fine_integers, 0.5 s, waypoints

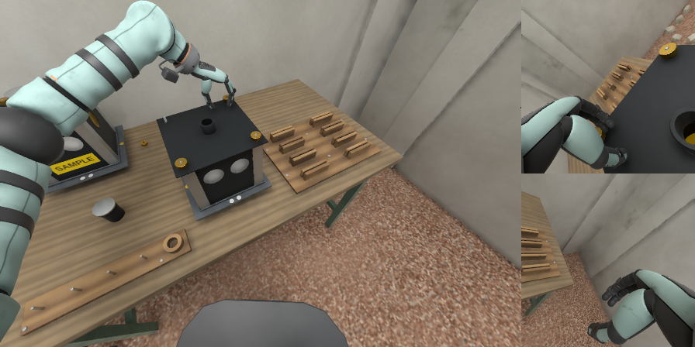R 442 -418 1122, 0 0 -100, 82 -57 0, 36, tips 12 15 104, 17 64 105, 4 64 105. L 641 130 1001, 0 0 -100, -42 91 0, 34, tips 12 -17 105, 18 -61 106, 4 -65 106. Base. Head 2 42. Camera 176 1 1299, 60 3 -80, 3 -100 -1
44175,-41819,112215,-27834,-14538,-24,3585,1248,1526,10435,1739,6366,10540,375,6377,10535,64093,13014,100116,-6715,30645,12,3388,1238,-1685,10477,1788,-6149,10557,401,-6519,10611,0,0,0,327,7297

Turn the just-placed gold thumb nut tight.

44252,-41768,112185,-27856,-14544,-4,3569,1203,1461,10435,1736,6385,10542,378,6384,10532,65801,15148,100096,-10852,29488,-4,3026,1248,-1695,10479,1785,-6126,10553,356,-5872,10407,-10,12,2,346,7291
